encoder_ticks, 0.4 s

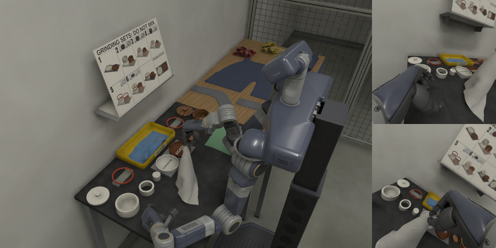R joints -42 46 -23 108 -24 -115 45, 389 123 273, 21 15 -97, 97 7 22, 0, tips 15 31 124, 18 46 124, 7 44 67, -10 42 60, -21 41 54. L joints 62 18 2 86 68 -111 -28, 369 367 99, 10 -76 -64, -99 0 -15, 40, tips 15 -9 124, 15 -84 125, 7 -44 74, -10 -40 66, -21 -39 59. Torso joints 604. Base. Camera -92 982 1170, 38 -68 -63, -87 -49 1
1566,2573,1786,3277,1780,737,2555,0,15,31,124,18,46,124,7,44,67,-10,42,60,-21,41,54,2757,2250,2074,3029,2817,786,1733,40,15,-9,124,15,-84,125,7,-44,74,-10,-40,66,-21,-39,59,604,0,0,2048

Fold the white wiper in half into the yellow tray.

1566,2573,1786,3277,1780,737,2555,0,16,35,123,18,42,123,7,44,67,-10,42,60,-21,41,54,2757,2250,2074,3029,2817,786,1733,39,14,-9,125,15,-83,126,7,-44,74,-10,-41,66,-21,-39,59,604,0,0,2048
